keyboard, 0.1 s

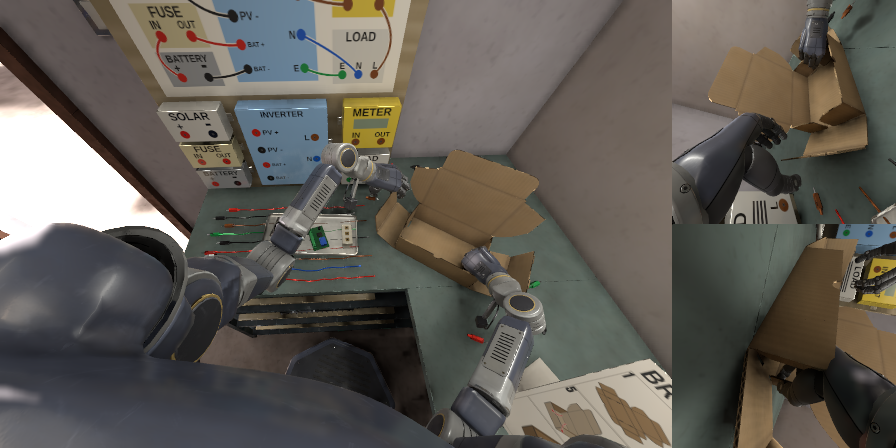R 449 639 309, 61 56 57, -69 2 72, 0, tips 10 40 123, 17 50 125, 6 45 63, -10 43 56, -22 42 51. L 160 522 472, 20 91 37, -98 16 16, 58, tips 15 -11 125, 21 -85 126, 4 -84 126, -12 -83 122, -28 -86 109. Base. Head 20 55. Camera 665, 0 82 57, 100 0 0

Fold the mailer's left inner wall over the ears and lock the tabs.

L> a11 f6 w13 i1 q1 l1 x9 thumb 0 1 0 little 0 1 0
